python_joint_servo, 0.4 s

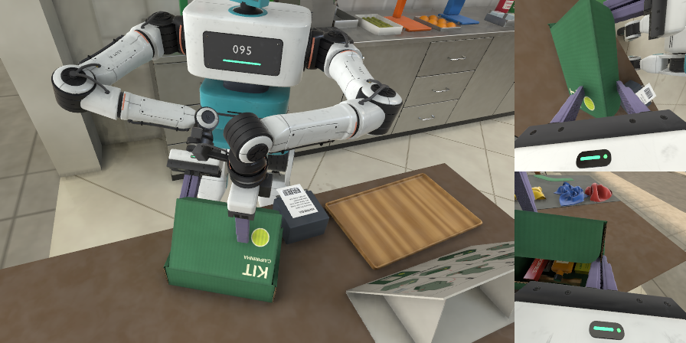R joints 83 24 -114 128 -164 97 117, 475 -79 915, 83 -2 -56, -4 -100 -2, 2. L joints 90 16 -84 70 -83 102 -36, 496 76 974, -19 0 -98, -98 2 19, 79. Torso joints 372. Base. Camera 924 121 1502, -74 -5 -67, -13 99 6
right.servo_j([1.444, 0.418, -1.987, 2.237, -2.861, 1.688, 2.036])
right.gripper.move(0.002)
left.servo_j([1.573, 0.272, -1.467, 1.219, -1.451, 1.783, -0.622])
left.gripper.move(0.079)
torso.move(0.372)
base.move(0.000, 0.000, 0.000)

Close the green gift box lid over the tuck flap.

right.servo_j([1.444, 0.423, -1.985, 2.237, -2.859, 1.678, 2.037])
right.gripper.move(0.014)
left.servo_j([1.571, 0.277, -1.470, 1.226, -1.459, 1.775, -0.618])
left.gripper.move(0.078)
